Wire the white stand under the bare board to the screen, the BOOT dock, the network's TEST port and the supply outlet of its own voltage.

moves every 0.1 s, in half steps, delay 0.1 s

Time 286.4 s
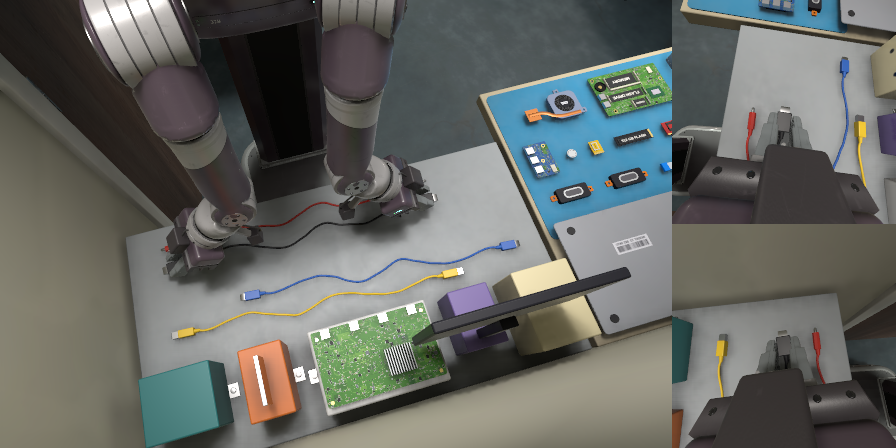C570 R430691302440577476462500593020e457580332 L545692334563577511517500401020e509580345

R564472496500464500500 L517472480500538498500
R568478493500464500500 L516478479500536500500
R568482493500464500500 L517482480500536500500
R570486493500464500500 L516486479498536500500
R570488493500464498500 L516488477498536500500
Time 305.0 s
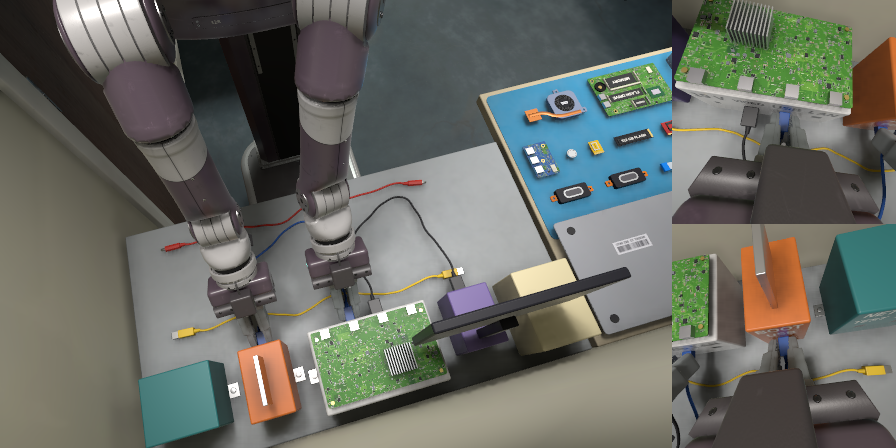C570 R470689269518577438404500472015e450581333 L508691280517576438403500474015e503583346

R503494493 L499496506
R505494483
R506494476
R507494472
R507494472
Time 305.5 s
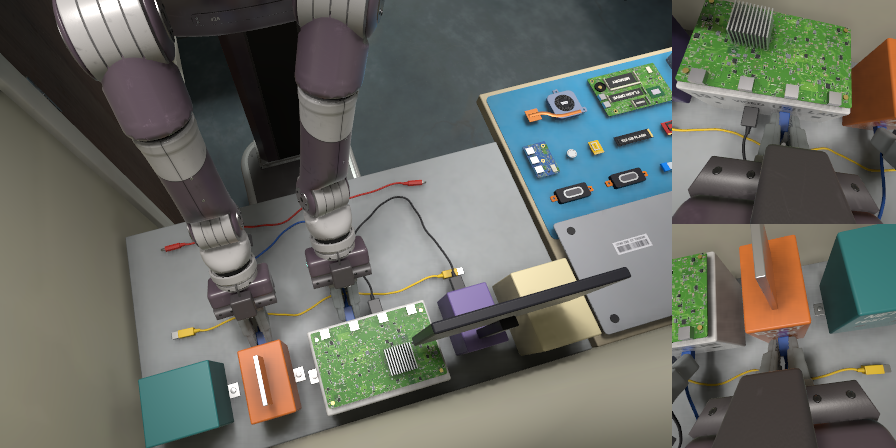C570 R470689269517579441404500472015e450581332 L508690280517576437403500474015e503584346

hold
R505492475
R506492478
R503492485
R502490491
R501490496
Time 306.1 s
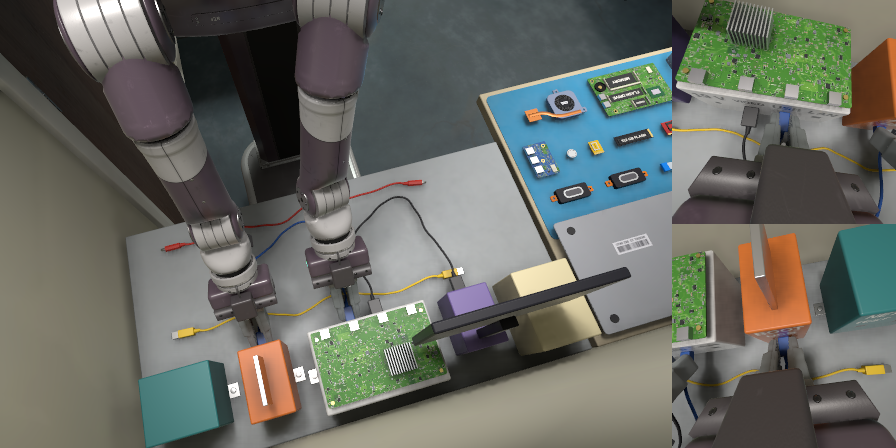C570 R470689269517579441404500472015e450581332 L508690280517576437403500474015e504583346

R502492498
hold
R502492498
hold
hold
R500498502500500500500
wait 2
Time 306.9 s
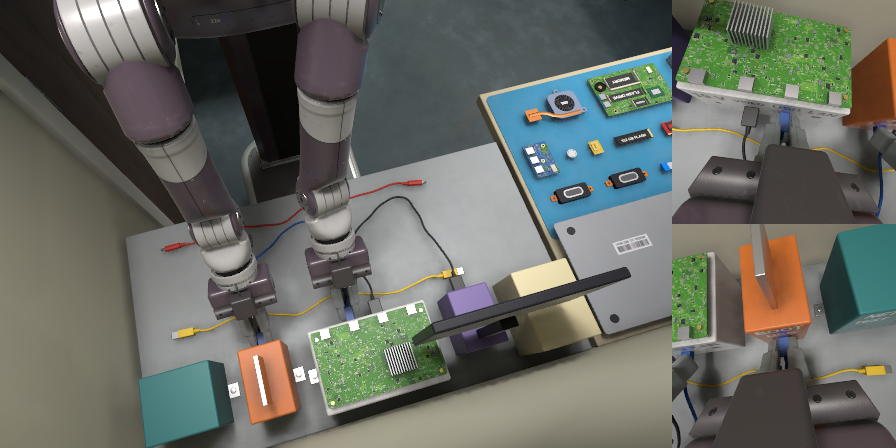C570 R470689269517578440404500472015e450581332 L508690280517576437403500474015e503583346

hold
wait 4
R500494500498500500511 L501498504502500502511
R500492500498500498500
L500498502500500500500
R501496504 L500496500
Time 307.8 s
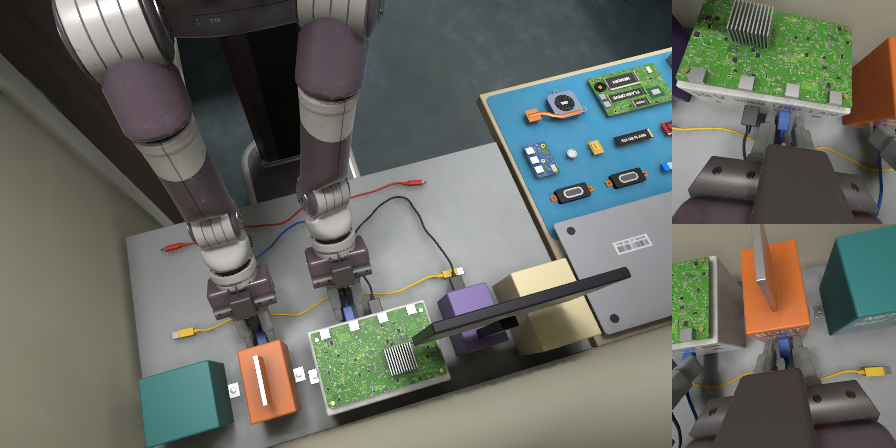C570 R470688269518577439404500472026e450581332 L508690280517577438403500474026e504583346

R499490506 L501490504
R496482513500502500500 L500482512
R489474518498508500500 L505472524500494500500
R484470521498514500500 L512468532500486500500
R475476519500524500500 L525474534500478500500
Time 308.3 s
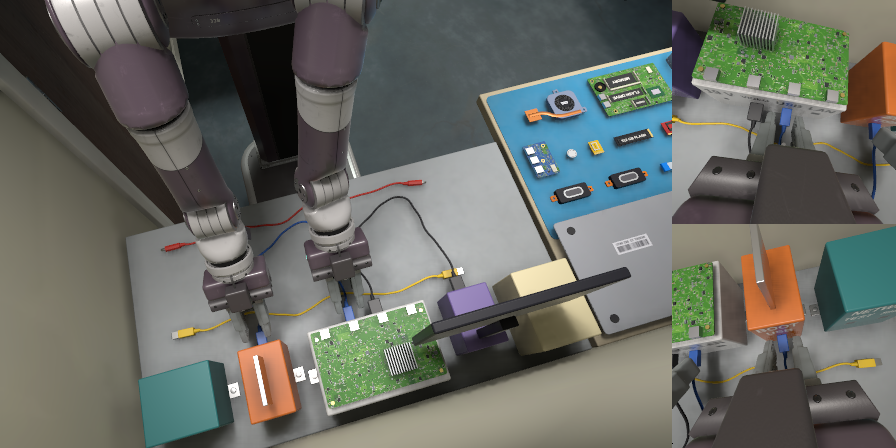C570 R468684272516577438403500476026e450577333 L508686283519576438404500471026e503579347

R470482512500532500500 L537484534500470500500
R465488511500538502500 L547488534500466500500
R463492509500538502500 L551488533500464500500
R463492509500540502500 L551490533500464500500
R463492509500540500500 L551490531500464498500
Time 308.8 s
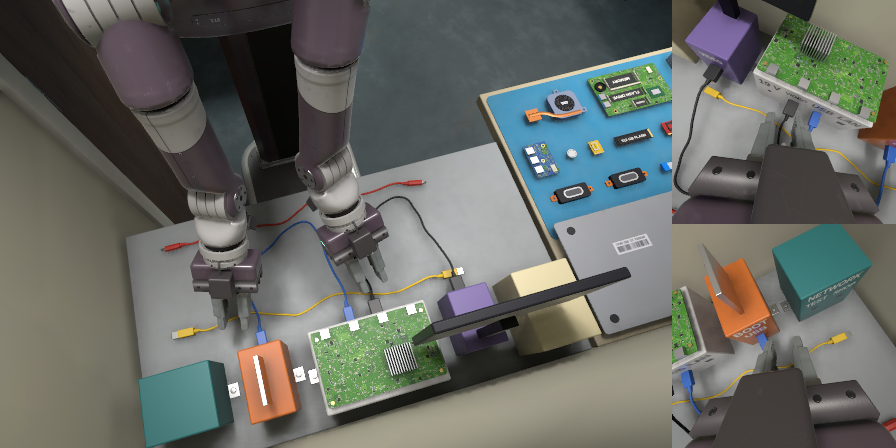C570 R459681275496577437400500507026e452572335 L519682292535577446416500445026e503573348

R465492507498538500500 L547490530500464498500
R469494506498538502500 L545492530500464500500
R469496508500540502500 L544494528500464500500
R471496506500538500500 L541494525500466500500
R471498506500538500500 L540496527502464500500
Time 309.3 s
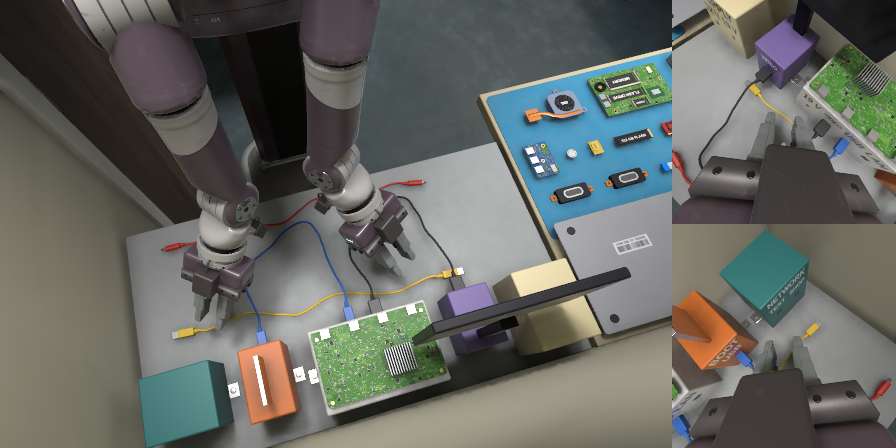C570 R450679276473577442409500542026e456571333 L531680299551577460439499421026e505571347

R473498505500538502500 L539496525502464498500
R474498503498538502500 L537496521500466498500
R476500503498540500500 L534496520500466500500
R478502504500540500500 L534498518500464500500
R480506502500538500500 L532500516500464500500
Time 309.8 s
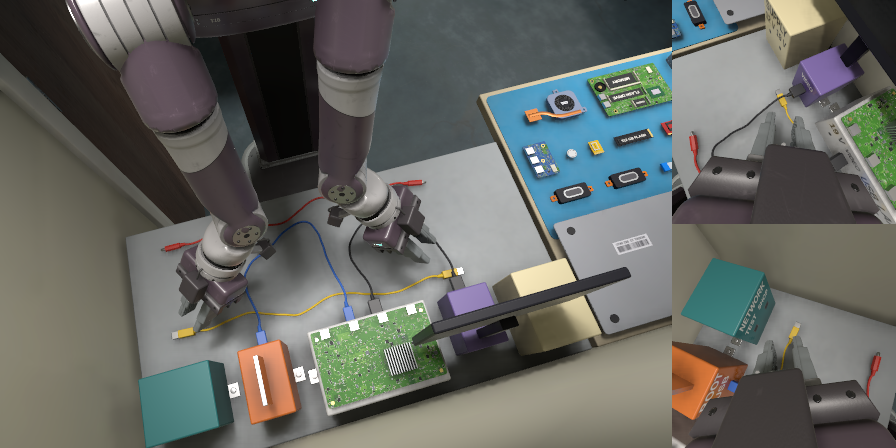C570 R443680276454577455430500572026e458572329 L541680305561577479468500405026e508571345

R482510500500538500500 L529502513500466500500
R485512497500538500500 L524504510500466500500
R487518494498536502500 L524506506500466498500
R489522494498534502500 L521510504500470498500
R493518495500526500500 L513508502500478500500
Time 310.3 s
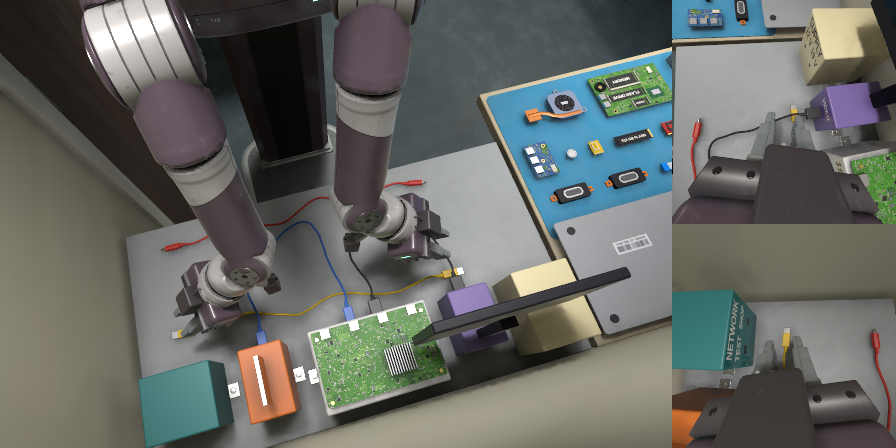C570 R439684275441576474460500592026e459580324 L549681307564577500500500400026e512575341

R498510498500516500500 L506504501500486500500
R500504500 L502500502500492500500
R500498502498502500500
hold
R500498502
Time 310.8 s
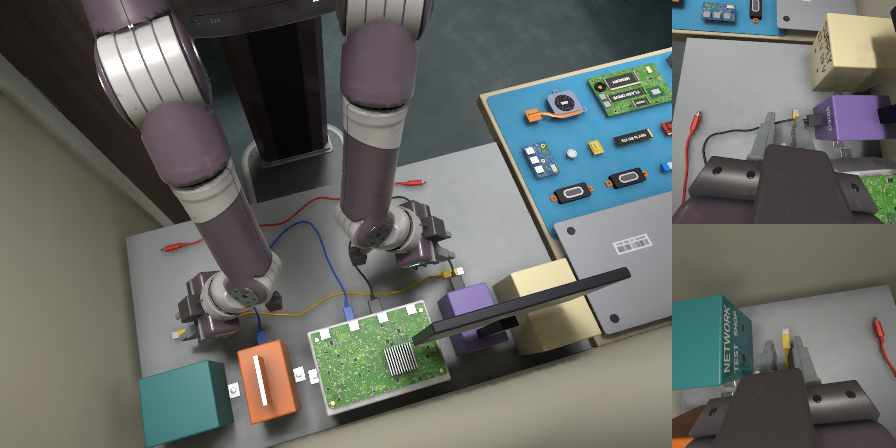C570 R438686274438576481470500595026e459585322 L550683307564577507510500400026e514579340

R500500502
R498506500
R494514501
R492524500500500498500
R489532498
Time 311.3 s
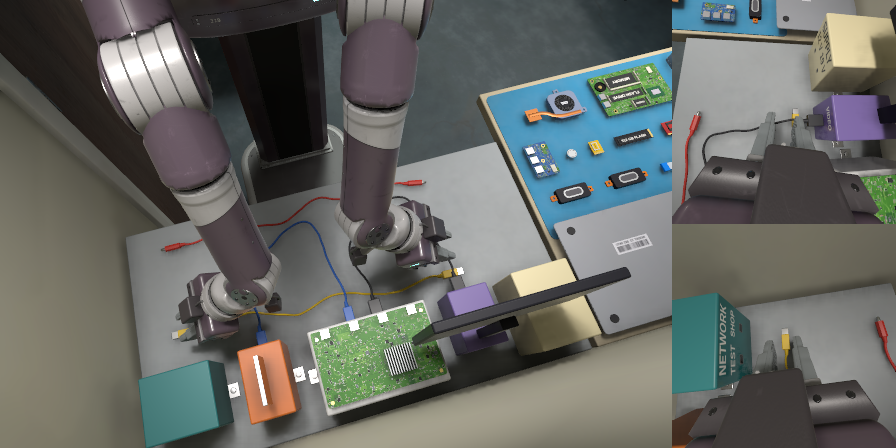C570 R438689274438576481470500596026e459587321 L550683307564577506510500400026e514579340

R489536498
R489532498
R492526500
R496520501
R498510502
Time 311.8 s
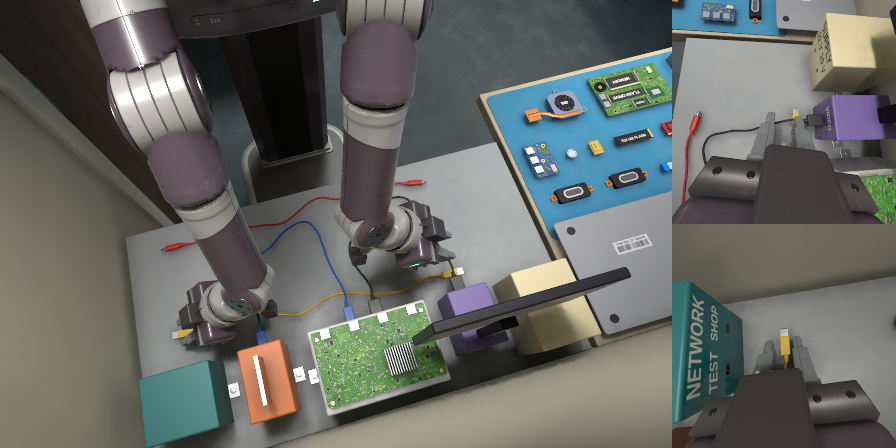C570 R435698273439577481471500596026e457596321 L550683307564577506510500400026e514579340

R500504502
hold
R500498502
R498498502500500500474
hold
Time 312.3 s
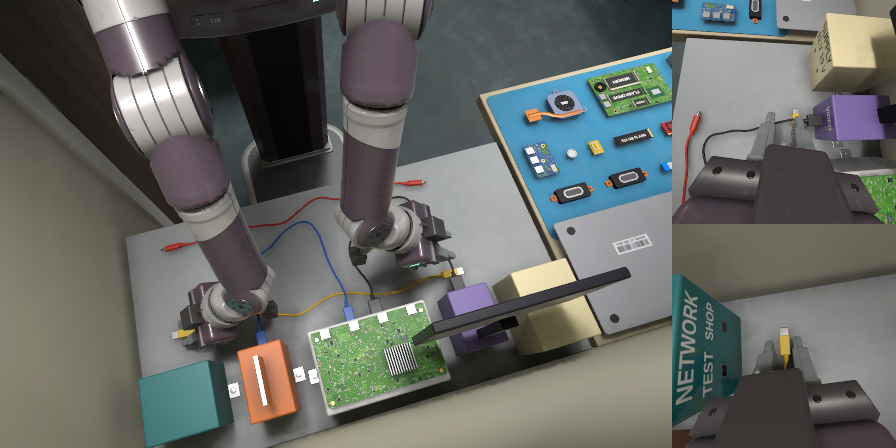C570 R435699273439577481470500595026e457598321 L550683307564577506510500400026e514579340

hold
hold
R501496504
R501492506
R498484509
R494476522 L500500500
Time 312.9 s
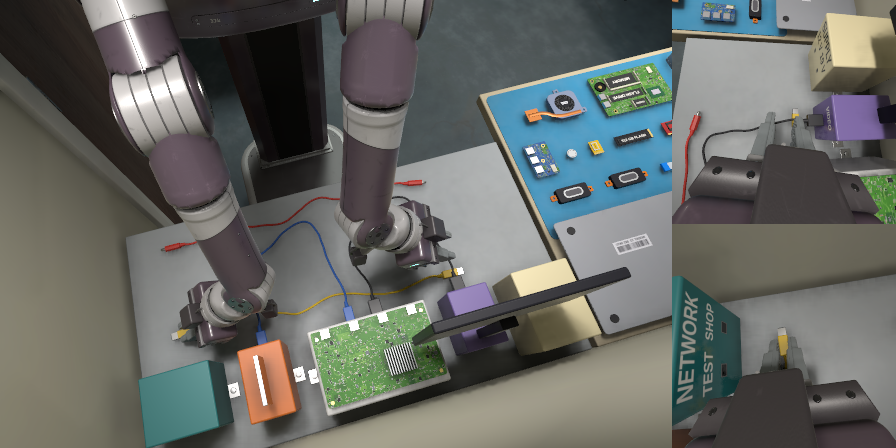C570 R435699274439577481470500595013e457597321 L550683307564577506510500400026e514579340

R491468538 L498500498
R486466556 L493500495
R483468569 L490502492
R482474575 L488504490
R480480575 L488504488
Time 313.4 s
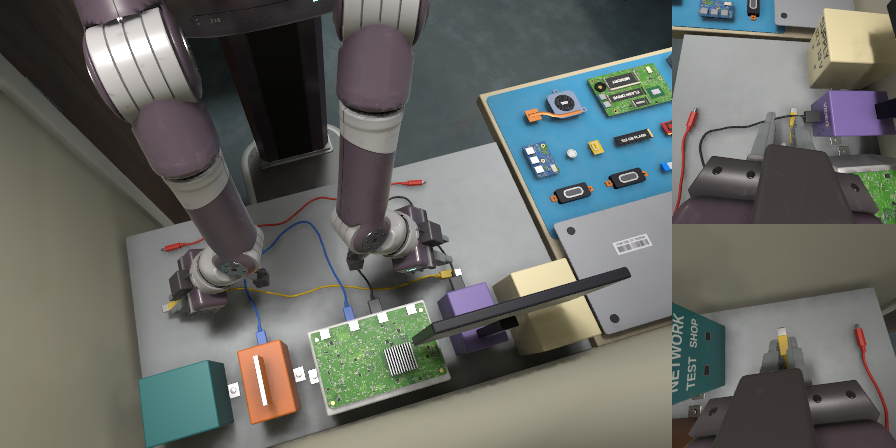C570 R432691286439577480470501595013e457584323 L549683305564577507510500400026e513580340

R481486571 L487506486
R484490562 L488510488
R488496553 L488512490
R490498545 L490514490
R492498532 L493512493
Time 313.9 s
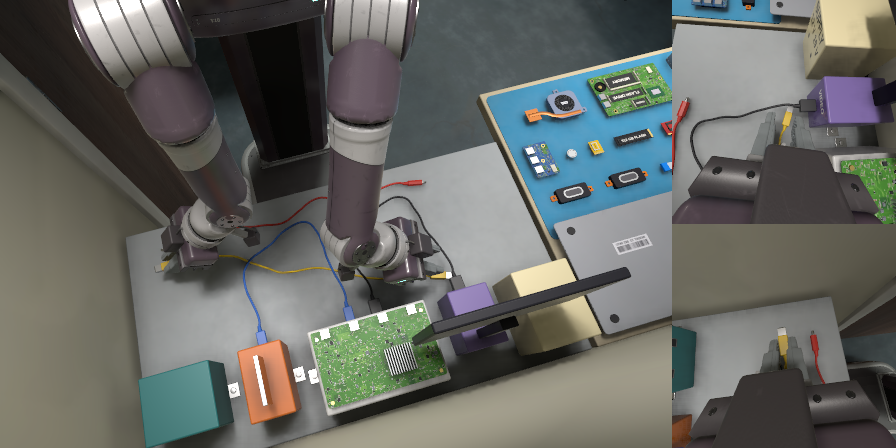C570 R427689302439577481470500595013e457577328 L545686302564577507510500400026e511585339

R494500520 L495508497
R498500511 L498504498
hold
L500498502
hold
hold
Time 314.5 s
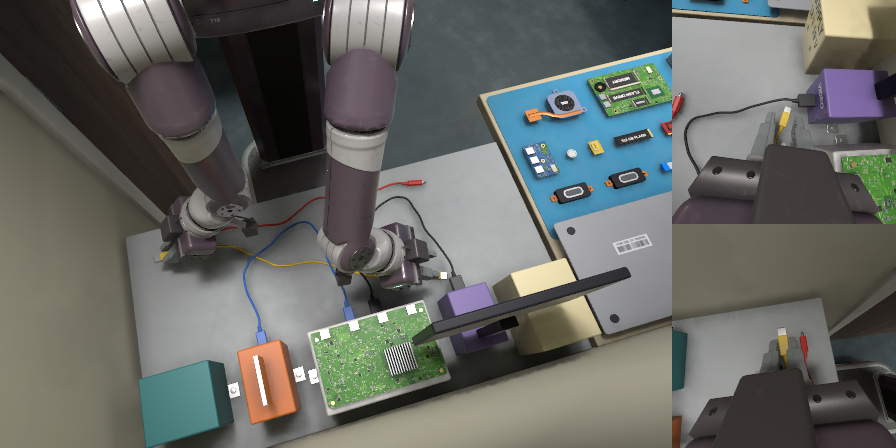C570 R426689306439577481470500596013e457577329 L544688300564577506510500400026e510589339

hold
R500498500
R500500498
L498498502
hold
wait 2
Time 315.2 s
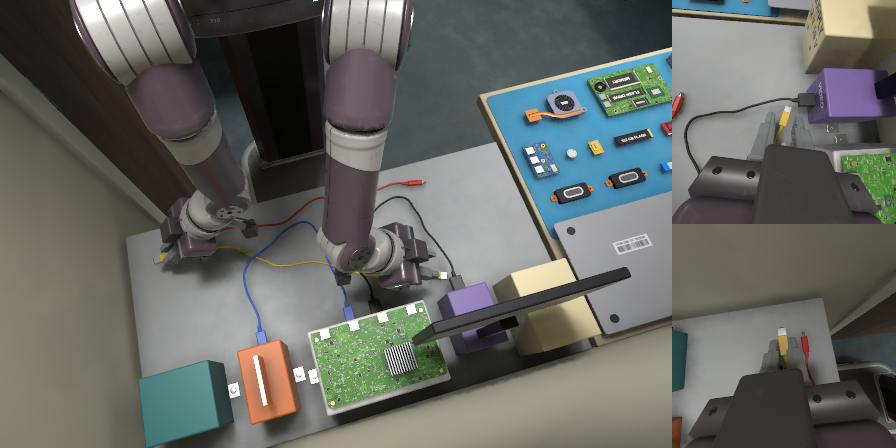C570 R426689306439577481470500596013e457577329 L544688300564577506510500400026e510589339

L503502504500506500500
L502508502500512500500
L504516501498518500500
L506526501498522500500
L506532499500518500500
L506536499500512500500
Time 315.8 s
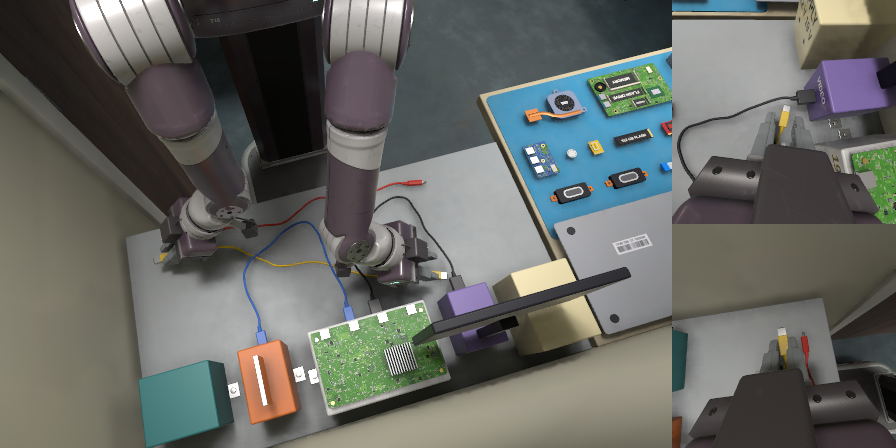C570 R426689306439577481470500596013e457577329 L545692300564577498497500400026e511589340

L508532498
L508524498
L508516500
L507508503
hold
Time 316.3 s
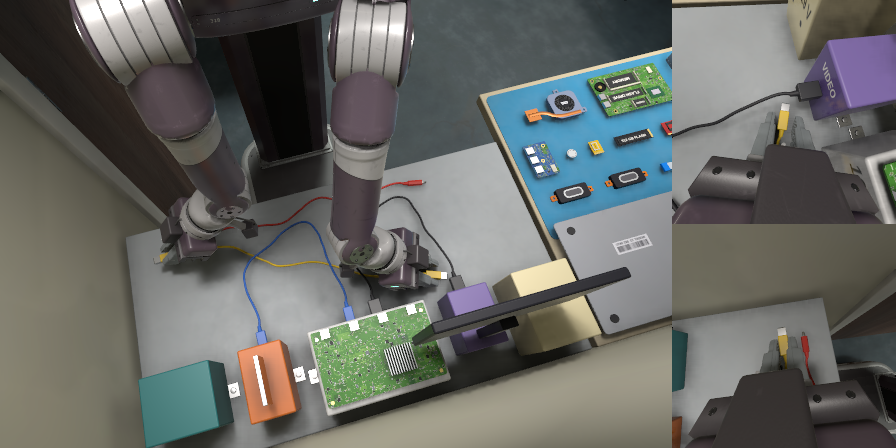C570 R426689306439577481470500596013e457577329 L547700299564577495492500400026e512597340

hold
L500498502500500500474
hold
hold
hold
hold
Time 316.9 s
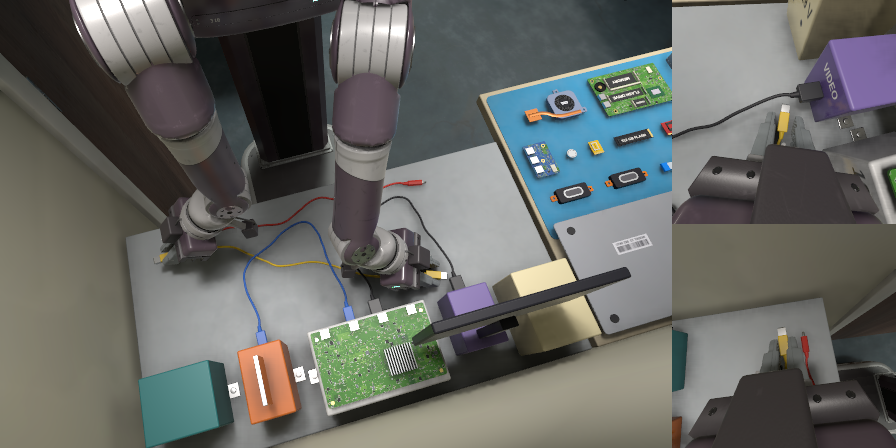C570 R426689306439577481470500596013e457577329 L547700299564577495492500400025e512597340

hold
L498498502
L493496505
L488492512
R499498506500498500500 L479486527500502500500
R498496511500496500500 L470480543500504500500
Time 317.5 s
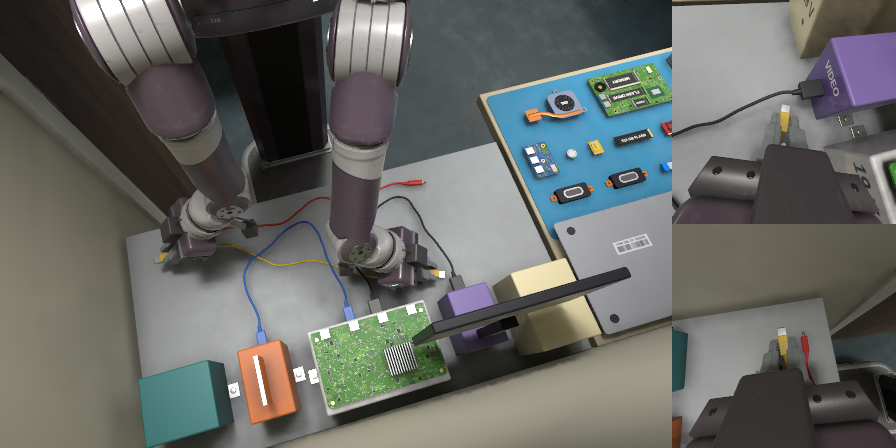C570 R426689306439577481470500596013e457577329 L546700300564577495492500400013e511596340

R497494515500492500500 L468478565500506500500
R496492521500486500500 L471478581500510500500
R496490523500478500500 L476478586500516500500
R496490523500474500500e490490531 L477478582502520500500
R498490519500470500500 L474480578502524500500
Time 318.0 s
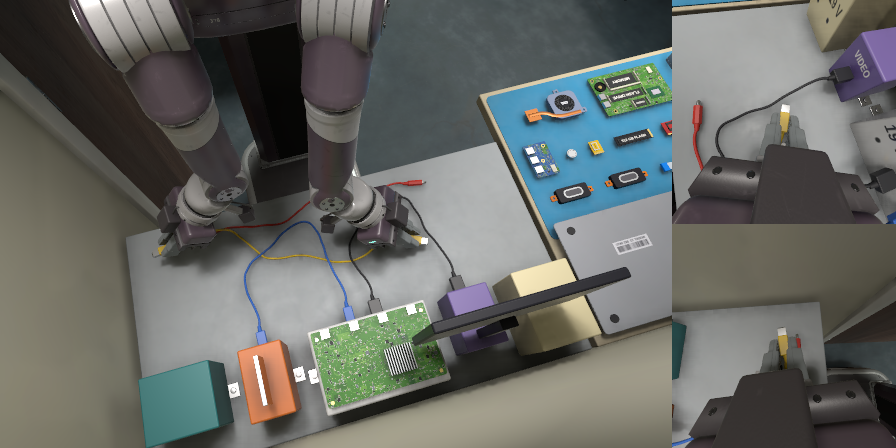C570 R425688310441577474460500591013e456575332 L537695317563577488483499402013e504584344

R499488516500464500500 L474480574500526500500
R501488514500464500500 L471478569500526500500
R500486512500464500500 L463474562500528500500
R503486504500464500500 L452472548500528500500
R503484493500464498500 L444472527500528500500
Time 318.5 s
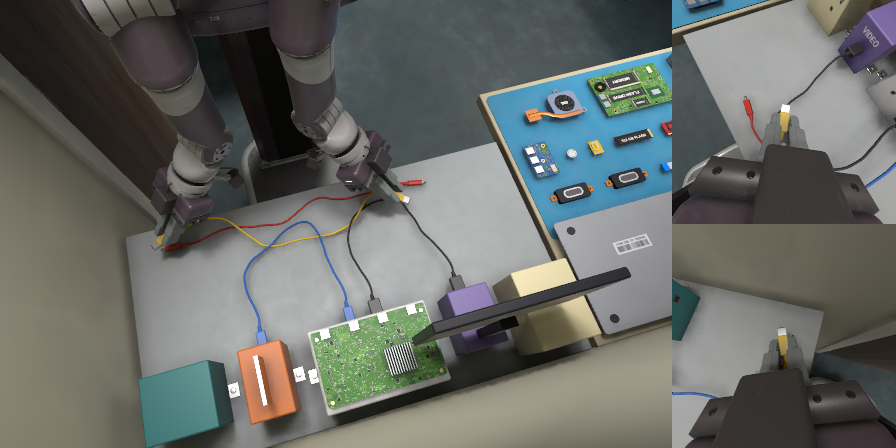C570 R425685314452577457433500574013e453572340 L529689336558577473459499409013e494575354

R504484479500464498500 L438476498502528500500
R504486467500464500500 L437480471502528500500
R505490454500464500500 L441484450500528500500
R506492448498464500500 L449488437498528500500
R508492446498464500500 L456492431500530500500
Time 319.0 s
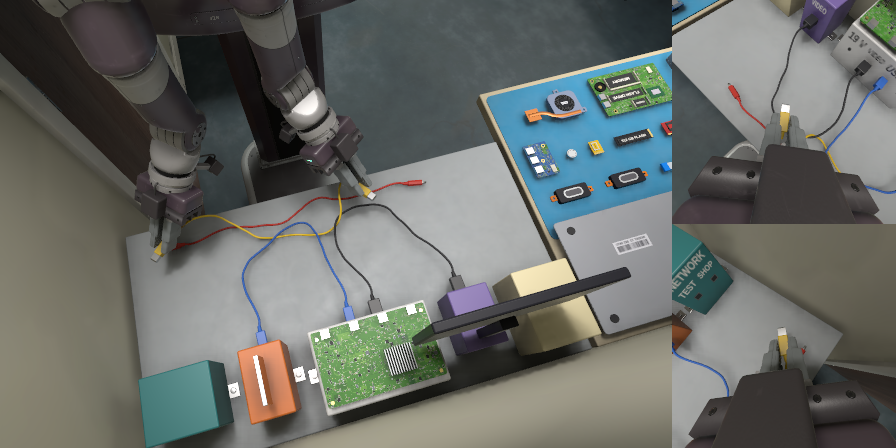C570 R426682306470577444412500547013e443568340 L512683333550576459436500423013e484569360

R507494444500464500500 L461494426500530502500
R507496440500464498500 L469496425500528502500
R511498439500464498500 L475498423498528500500
R512502435500462500500 L480502418498530500500
R513504432500464500500 L488504419498528500500
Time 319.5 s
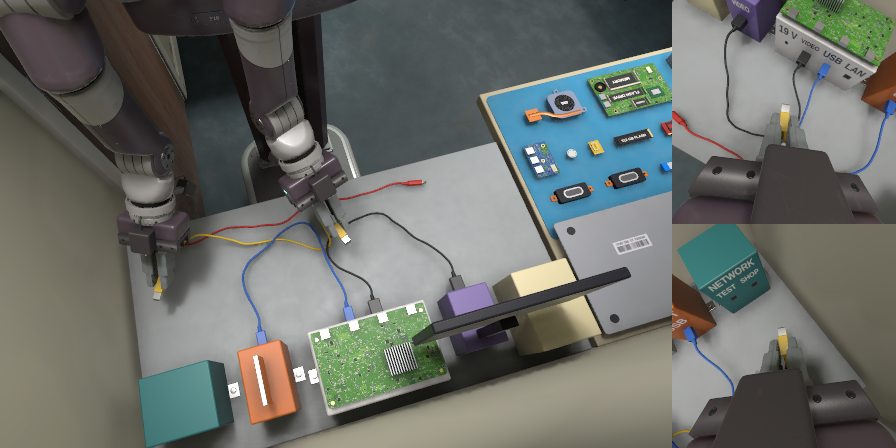C570 R427681291489577437402500518013e433569337 L503682314538577449420500441013e487569356

R514506434500464498500 L495506422498528502500
R514506438500468498500 L501506431500526502500
R511504453500476500500 L505506450500518500500
R509502472500484500500 L506504470498512500500
R506500489 L504500487
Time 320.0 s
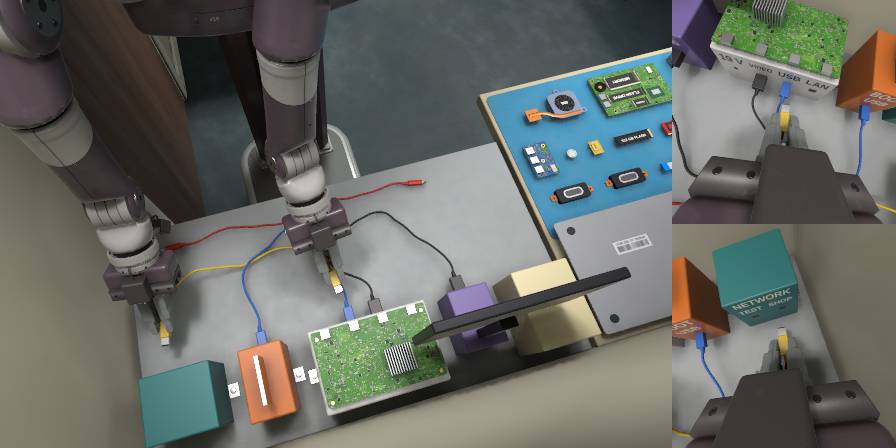C570 R431683272510577437401500484013e426573331 L501684293524577441407500463013e495574350

hold
hold
hold
R511500504500496500500 L493502495500504500500
R523504504500492500500 L482508489502508500500
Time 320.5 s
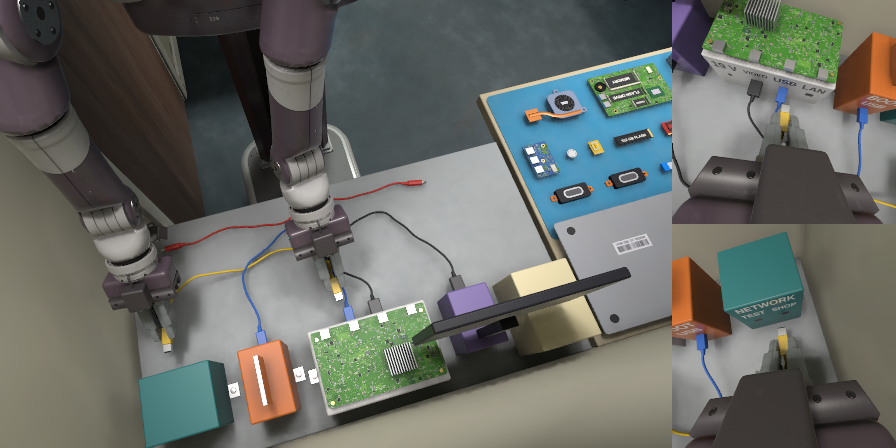C570 R432684271512577437402500481013e426574330 L502684291522576439406500466013e496575349

R535512501500490500500 L472516481502510500500
R542518498502488500500 L470520473502512500500
R537520493 L478520472
R526516487 L489518476500504502500
R515508485500498500500 L496510480
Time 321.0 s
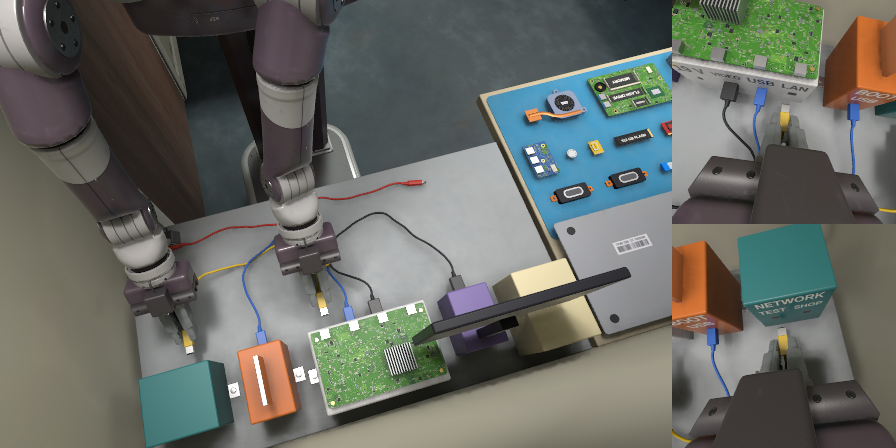C570 R440688270517578439404501473013e430578328 L495689284518577439404501473013e494580348

R509502486 L503502483
R506498487 L505498485
R507496482 L506496480
R508498478 L508498478
R509498472 L509498474
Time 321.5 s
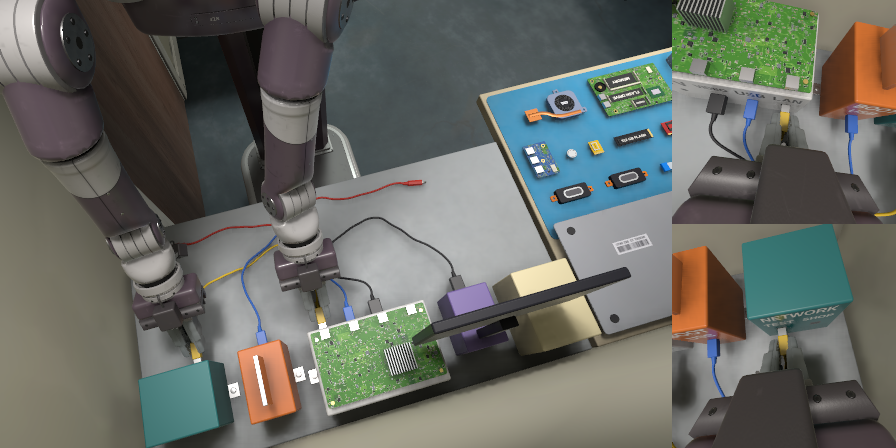C570 R443689265518578440404501472013e431581327 L496690279517577439403501474013e495584346

R510498468 L510498468
R511498461 L511498461
R510498459 L511498461
R509496464 L508498468
R506496478 L504498481
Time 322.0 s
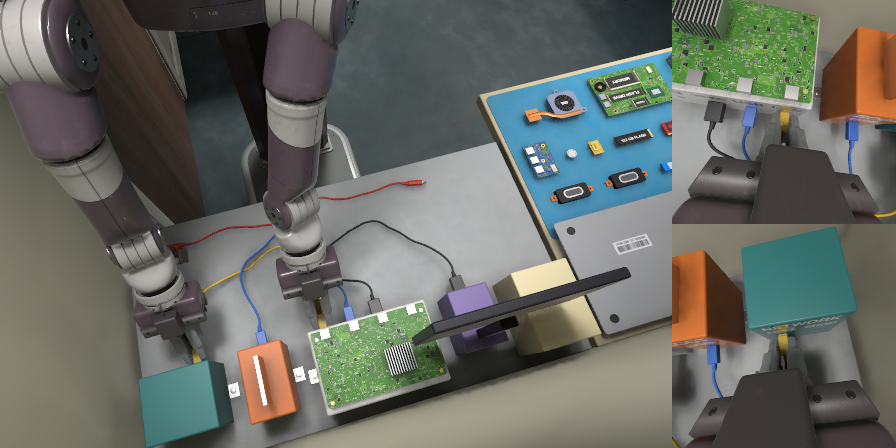C570 R443689263517579442404501472013e432582325 L496691276516579441403500475013e497586344

R503496493 L502498491
R500496500 L500498500
R499496506 L499496506
R499496506 L499496506
hold
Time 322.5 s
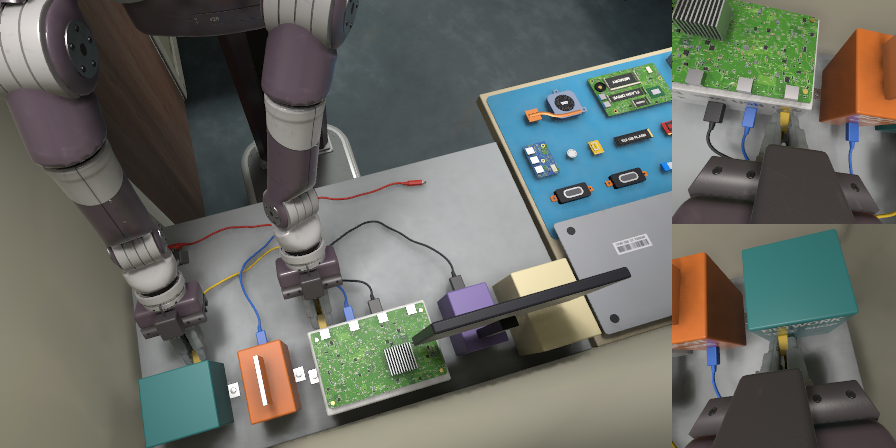C570 R443690262518578440404501472013e432581326 L496691276517578439403501474013e496585345

R499494506 L501496506
hold
R499494506498500500511 L501496506498500500511
hold
R499494506500502500500
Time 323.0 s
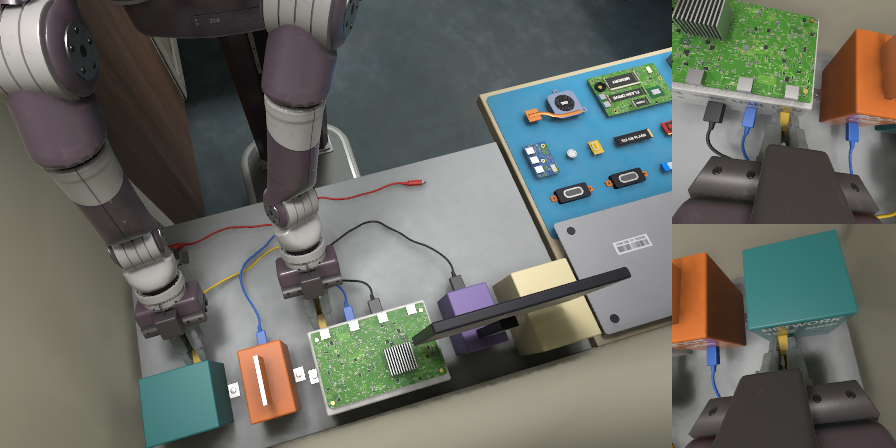C570 R443690262518578440404501472015e432581326 L496691276517577439403500474022e496584345

R502498502 L502498502
hold
R500492502 L501492504
R498482511 L501482514
R494472524500506500500 L503474526500494500500
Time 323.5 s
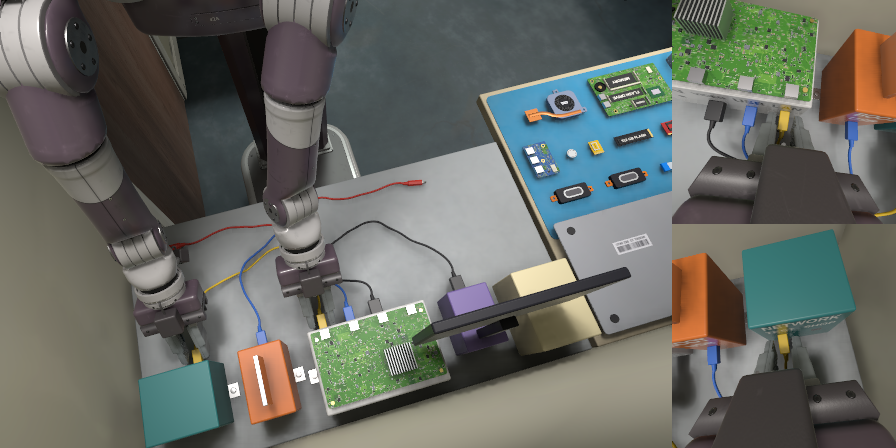C570 R443689263518578440404501473024e432581326 L496690277516577439403500474024e496584345

R492468534500512500500 L507470537500488500500
R491472536498520500500 L517474548500482500500
R489480539498528500500 L527482554500476498500
R488486541500534500500 L533486557500470498500
R486490543500536502500 L533488557500468500500
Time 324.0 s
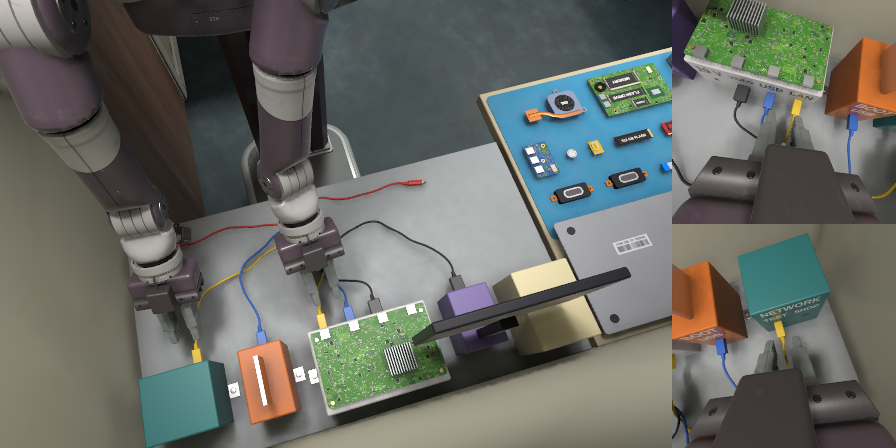C570 R440682271509577437401501487024e434573331 L499684287524577441407500462024e494575348

R486492543500536502500 L536492558500468500500
R486490543500536500500 L538492560500466500500
R486492543500536500500 L540492559500466500500
R488492543500538502500 L540494561502468498500
R488492543500538502500 L540494559500468498500
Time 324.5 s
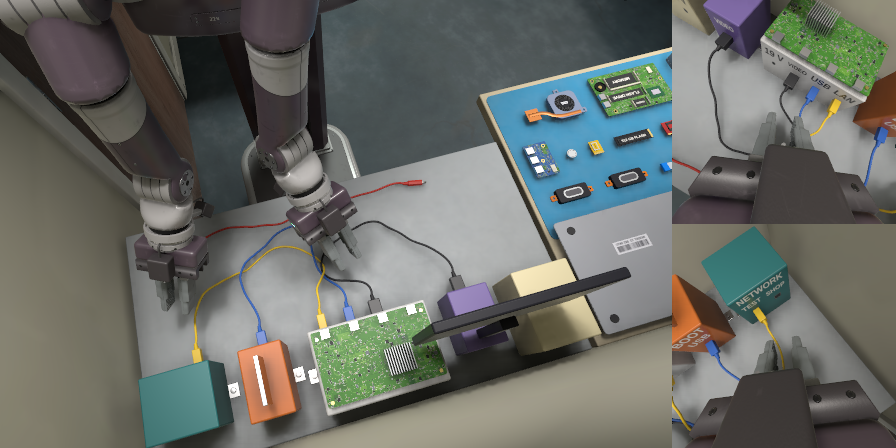C570 R436680282487577438402501521024e440569335 L508681302541577451423500436024e492570351

R488494543498536502500 L544494561500468500500
R488496543498536502500 L544496561500468500500
R488496543500536500500 L542498561500466500500
R488496543500536500500 L542498559500468500500
R488498543500536502500 L540498559502468498500
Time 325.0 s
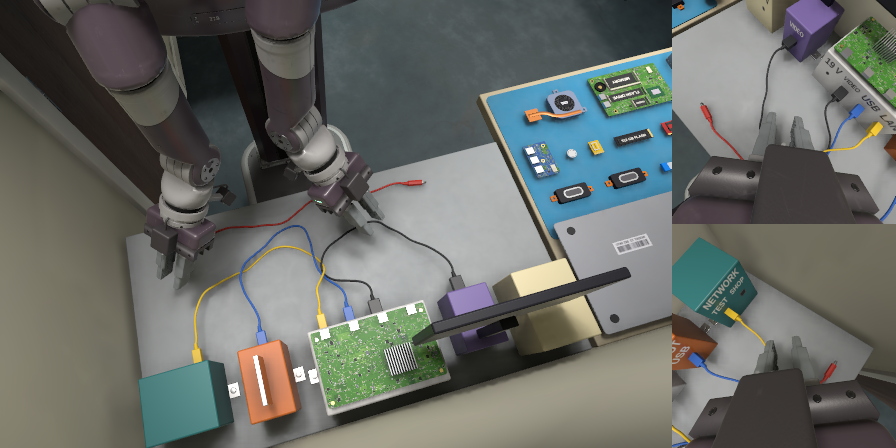C570 R433679294467577446415500553024e448567337 L519680318553577465445500416024e492568352

R490500541500536502500 L537500556500468498500
R488500543500536500500 L537502556500468500500
R488502543500536500500 L537504556500468500500
R490504541500536502500 L533506555500468500500
R492510540500538502500 L531508553500468500500
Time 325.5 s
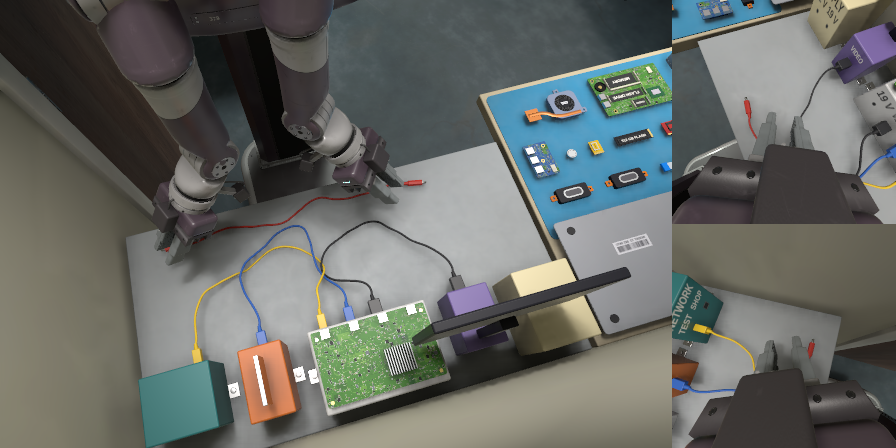C570 R430679304452577459435500576024e454567337 L528681332561577480469500405024e495567352

R493514538498536500500 L528514550500468500500
R494520534500534500500 L524520542500470500500
R495524527500532500500 L519524533500474500500
R497522517500524500500 L512522522500480500500
R498516509500514500500 L509516513500486500500
